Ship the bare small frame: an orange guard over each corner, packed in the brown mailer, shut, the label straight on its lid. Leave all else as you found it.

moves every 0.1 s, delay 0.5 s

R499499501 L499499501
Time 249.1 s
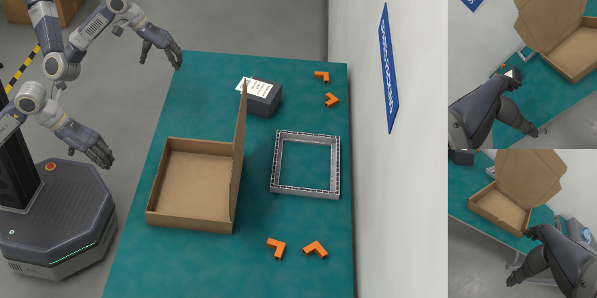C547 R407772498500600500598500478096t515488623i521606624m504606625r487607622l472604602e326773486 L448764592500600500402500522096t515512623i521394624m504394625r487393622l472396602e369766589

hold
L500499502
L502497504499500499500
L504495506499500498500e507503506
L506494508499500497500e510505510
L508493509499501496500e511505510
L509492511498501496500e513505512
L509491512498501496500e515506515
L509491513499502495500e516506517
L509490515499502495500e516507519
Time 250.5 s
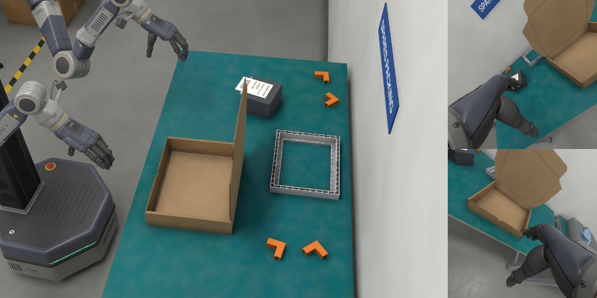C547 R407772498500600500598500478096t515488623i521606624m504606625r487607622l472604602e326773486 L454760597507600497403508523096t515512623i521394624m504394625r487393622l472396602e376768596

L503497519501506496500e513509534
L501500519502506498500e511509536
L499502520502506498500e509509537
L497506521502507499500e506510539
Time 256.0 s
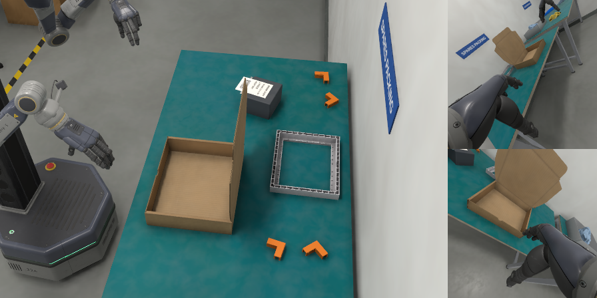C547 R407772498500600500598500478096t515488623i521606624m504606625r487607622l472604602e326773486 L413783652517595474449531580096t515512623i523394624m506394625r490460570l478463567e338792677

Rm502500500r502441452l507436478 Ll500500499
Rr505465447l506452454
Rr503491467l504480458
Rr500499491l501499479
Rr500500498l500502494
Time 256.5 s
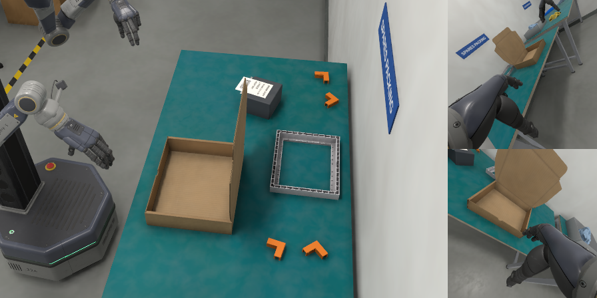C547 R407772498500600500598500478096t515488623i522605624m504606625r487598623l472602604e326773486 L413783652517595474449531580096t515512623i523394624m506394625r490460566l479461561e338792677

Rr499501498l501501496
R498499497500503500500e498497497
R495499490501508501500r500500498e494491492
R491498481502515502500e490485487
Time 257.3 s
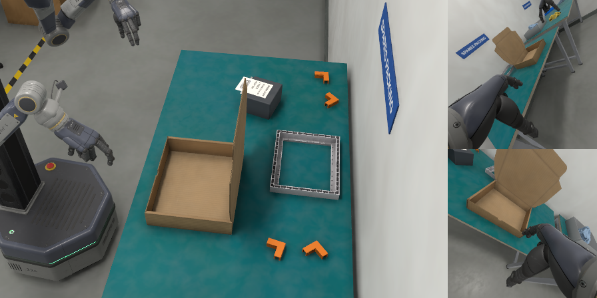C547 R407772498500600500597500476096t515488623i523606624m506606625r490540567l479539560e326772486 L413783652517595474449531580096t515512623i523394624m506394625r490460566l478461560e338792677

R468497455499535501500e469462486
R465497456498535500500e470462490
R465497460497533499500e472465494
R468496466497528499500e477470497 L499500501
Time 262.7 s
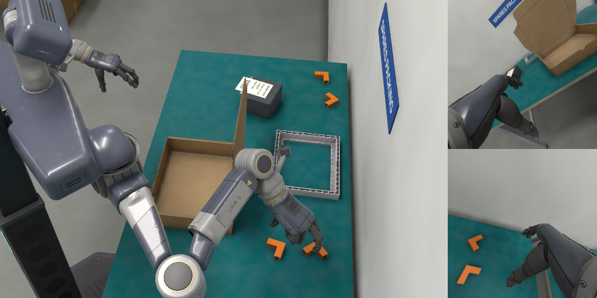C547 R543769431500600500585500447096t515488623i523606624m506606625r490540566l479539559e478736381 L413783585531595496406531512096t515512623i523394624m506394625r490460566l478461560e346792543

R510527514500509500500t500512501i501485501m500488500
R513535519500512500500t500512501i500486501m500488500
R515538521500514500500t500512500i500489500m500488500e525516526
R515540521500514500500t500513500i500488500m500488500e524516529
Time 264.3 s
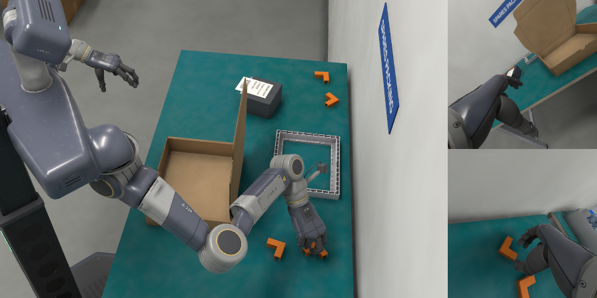C547 R558808451500600500552500415033t515522624i524570626m506571625r490540566l479539559e498754410 L413783585531595496406531512096t515512623i523394624m506394625r490460566l478461560e346792543

R497522498
R499520499e498506504
R500513501e501502505
R502505501
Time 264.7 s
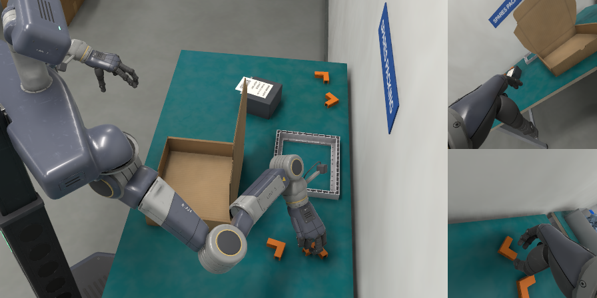C547 R558810451500600500552500415031t515524624i524570625m506569625r490540566l479539560e498754410 L413783585531595496406531512096t515512623i523394624m506394625r490460566l478461560e346792543

R501501501
hold
Rt501505500i500497500m500496500
Rm500495500
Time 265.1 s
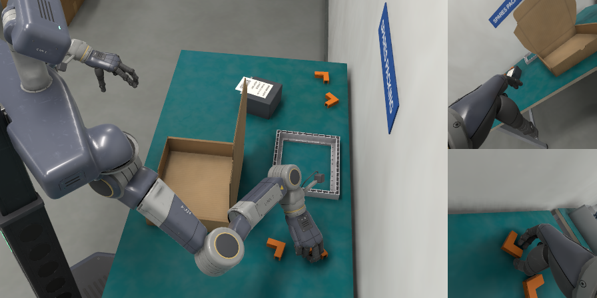C547 R557818450500600500552500415031t515524624i524570625m506569625r490540566l479539560e496757411 L413783585531595496406531512096t515512623i523394624m506394625r490460566l478461560e346792543

Rt501506500i500496500m500495500
Rt500506500i500496501m500495500
Rt500505500m500495500
Rt500506500i500495500m500495500
Rt500507500i500493500m500495500
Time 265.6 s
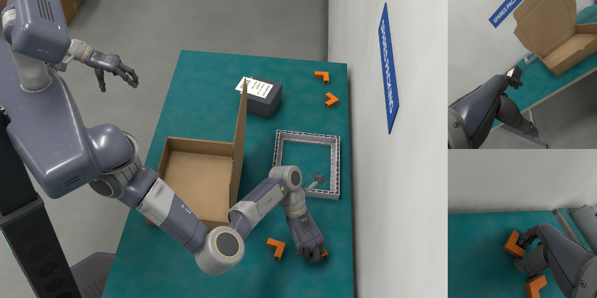C547 R558819451500600500552500415028t514525625i524569625m506568625r490540567l479539560e497758411 L413783585531595496406531512096t515512623i523394624m506394625r490460566l478461560e346792543

Rt500502499i500493499m500499499
Rt500505499i500498500m500498499
Rt501512497i499497499m500496498r500500499l500500499
Rt502519495i499495498m500493498r500500497l500500497
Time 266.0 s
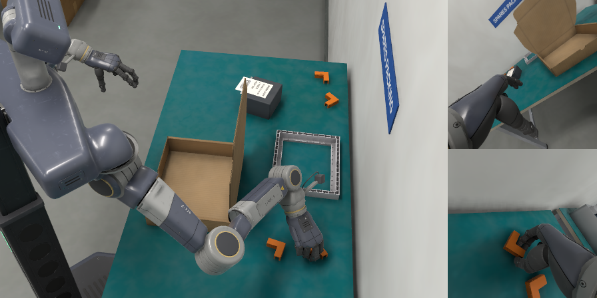C547 R558818451500600500552500415019t515529625i524564626m506561626r490540567l479539560e497758412 L413783585531595496406531512096t515512623i523394624m506394625r490460566l478461560e346792543

Rt503523493i498492497m500491496l501500497
Rt502521493r500500497
Rt502521493i498491497m499490496r500500497l501501497
Rr500500497
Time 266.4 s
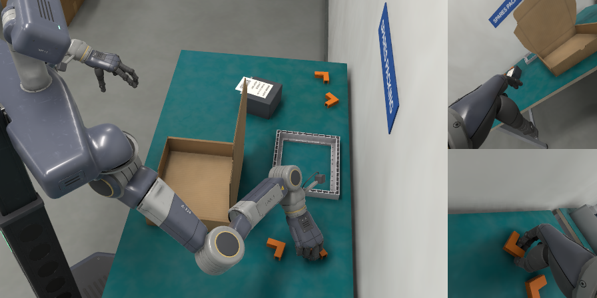C547 R558818451500600500552500415017t514529625i524560626m506560625r490540567l479539560e497757411 L413783585531595496406531512096t515512623i523394624m506394625r490460566l478461560e346792543

Rr500500497
Rr500500497l500500498
R500498500
R499486500r500501497l500500498
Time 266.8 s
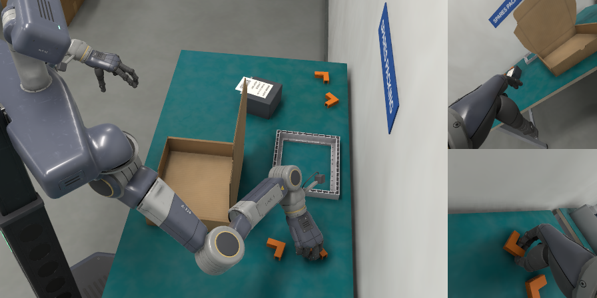C547 R558818451500600500552500415014t515531625i523560626m506560625r490540563l479539556e497758411 L413783585531595496406531512096t515512623i523394624m506394625r490460566l478461560e346792543

R499474501500498500500
R499477504500492500500
R498487507500485500500r499501499l500501499e500491491
R498493508500482500500e498492489
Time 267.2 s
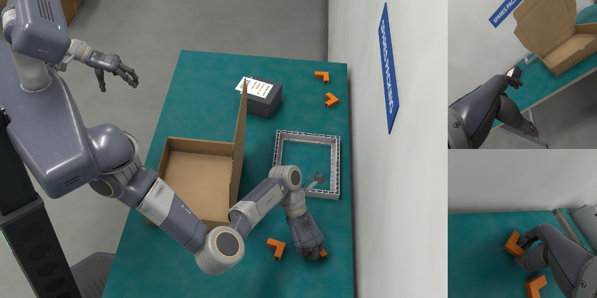C547 R558818451500600500552500415014t515531625i523560626m506560626r490540560l479540554e497758411 L413783585531595496406531512096t515512623i523394624m506394625r490460566l478461560e346792543

R499495508500481500500e497494490
R500496508500481500500r500501499l500501499e497495491
R500496508500482500500e497495491
R501495508501482500500e496495491
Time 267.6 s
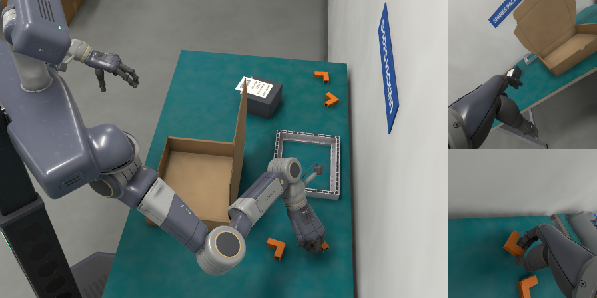C547 R558810453500600500562500422014t515531625i523561626m506560626r490541557l479540552e497754408 L413783585531595496406531512096t515512623i523394624m506394625r490460566l478461560e346792543

R501495508501482500500e496494491
R502495507500482500500e496494491
R502495507500481500500e496494491
R502495507500481499500e496494491
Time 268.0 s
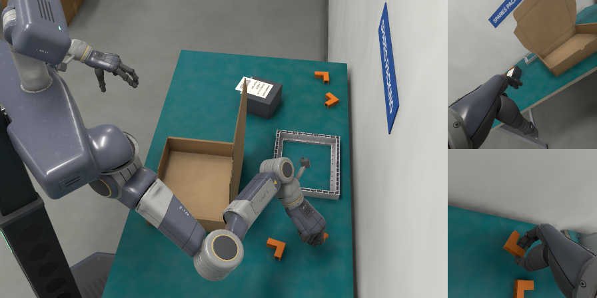C547 R558808456500600500580500440014t515531625i523561626m506560626r490542556l478542551e496752405 L413783585531595496406531512096t515512623i523394624m506394625r490460566l478461560e346792543

R502495507501482499500e497493492
R503494506501482500500
R503494507500482500500
R503494507500482500500
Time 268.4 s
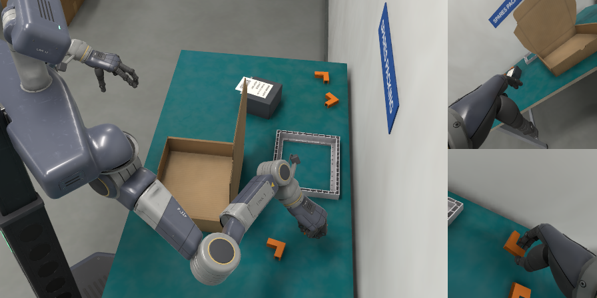C547 R559806460499600500594501465014t515531625i523561626m506560626r490542556l478542551e494749401 L413783585531595496406531512096t515512623i523394624m506394625r490460566l478461560e346792543

R502495507500482500500
R501495508501482500500
R501495509501481500500e500492497
R501495509500481500500e501492498
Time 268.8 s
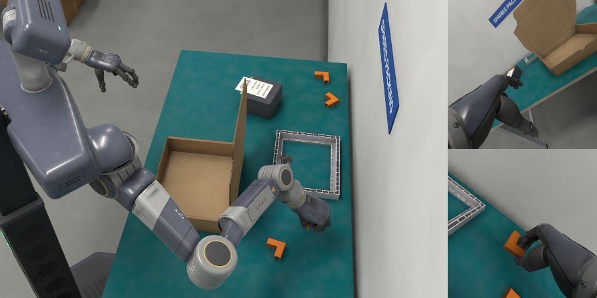C547 R561804463500600500600500497014t515531625i523561626m506560626r490542556l478542551e493745397 L413783585531595496406531512096t515512623i523394624m506394625r490460566l478461560e346792543

R499496510500482500500e502493500
R498497511500482500500e502494500
R497497512500482499500
R496497514501481500500t501520494r500501500
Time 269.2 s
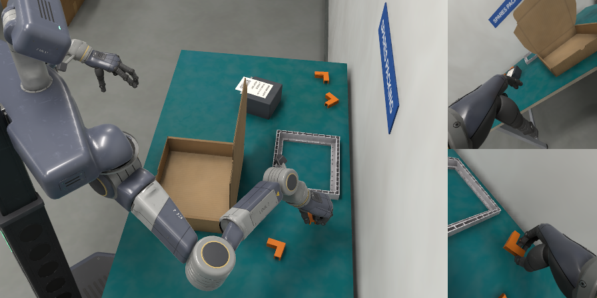C547 R562802467500600500598500521014t515531625i523561626m506560626r490542556l478542551e492744395 L413783585531595496406531512096t515512623i523394624m506394625r490460566l478461560e346792543

R495498514501481500500
R493499516500481500500
R491500518500482500500
R489500520500482500500
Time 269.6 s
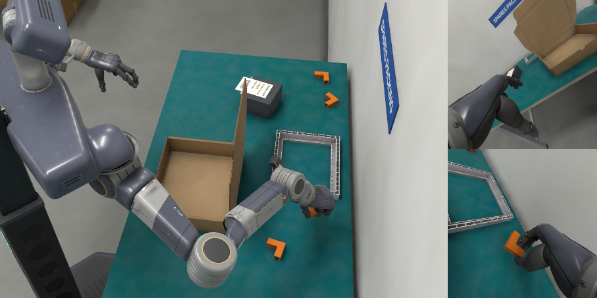C547 R562801472500600500586500551014t515531625i523561626m506560626r490542556l478542551e493740395 L413783585531595496406531512096t515512623i523394624m506394625r490460566l478461560e346792543

R487501521500481500500e506504510
R484503523500481499500e508502512
R482504525500482499500e508505514
R480504528500482500500
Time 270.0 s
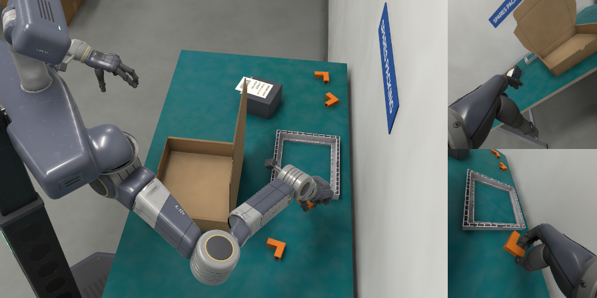C547 R559801480500600500568500573014t514531625i523560626m506560626r490543556l478542551e495741398 L413783585531595496406531512096t515512623i523394624m506394625r490460566l478461560e346792543

R478505530500482500500
R477508530501483500500
R478512527501485500500e507509519
R486515518500490500500
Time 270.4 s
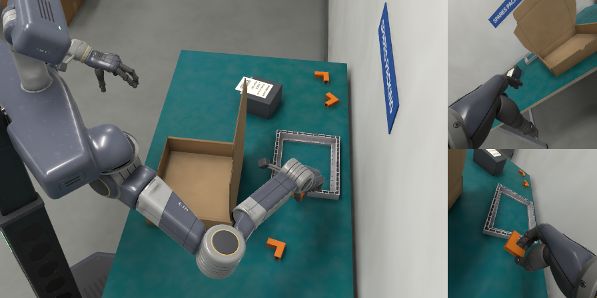C547 R553802490500600500544500590014t514531625i523560626m506560626r490543556l478542551e498743403 L413783585531595496406531512096t515512623i523394624m506394625r490460566l478461560e346792543

R493517507500496500500
R498511501
hold
R499499499500500500500
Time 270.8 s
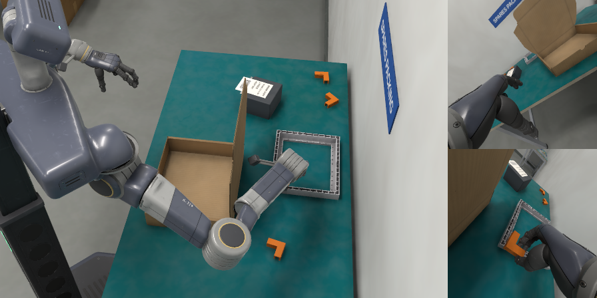C547 R544806503500600500519500598014t514531625i523560626m506560626r490543556l478542551e501747411 L413783585531595496406531512096t515512623i523394624m506394625r490460566l478461560e346792543

hold
R500499500
R502499500500498500500
R504500500500496500500
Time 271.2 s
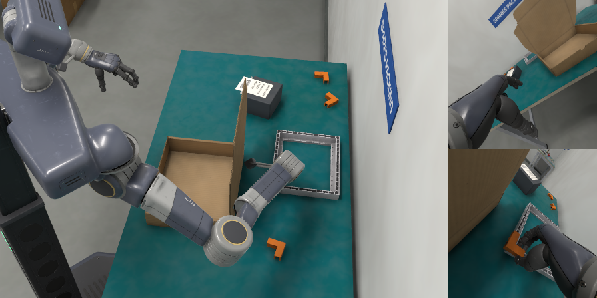C547 R542811505500600500516500599014t514531625i523560626m506560626r490543556l478542551e501750413 L413783585531595496406531512096t515512623i523394624m506394625r490460566l478461560e346792543

R505501500500496500500
R503501501500496500500
R501503500
R500504500
R499505500
